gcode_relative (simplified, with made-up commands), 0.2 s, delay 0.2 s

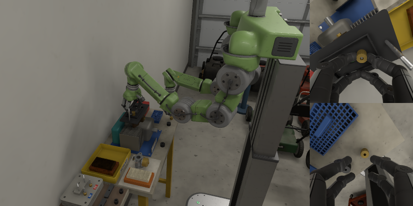R 395 -241 921, -11 10 -99, -68 -73 0, 34, tips 18 -25 146, 18 25 147, -18 21 146, -18 -21 146. L 565 26 1073, 13 -9 -99, 55 83 0, 13, tips 18 15 146, 18 -14 146, -18 -6 143, -18 5 142. Base. Camera 156 1040 1771, 23 -83 -51, -96 -27 0

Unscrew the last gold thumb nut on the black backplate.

T1 G91 G1 X30.6 Y6.8 Z34.4 A-1.3 B-1.0 C-8.8 S87.0
T1 M100 (thumb) 0.0 -11.5 0.1
T1 M100 (index) 0.0 11.1 0.1
T1 M100 (middle) 0.0 11.1 -0.3
T1 M100 (ring) 0.0 -12.1 -0.3
T2 G91 G1 X-4.9 Y-5.2 Z7.7 A0.3 B0.3 C-22.8 S16.9
T2 M100 (thumb) -0.1 1.5 0.5
T2 M100 (index) 0.0 -1.7 0.2
T2 M100 (middle) 0.0 -1.1 0.4
T2 M100 (ring) 0.0 1.9 0.3
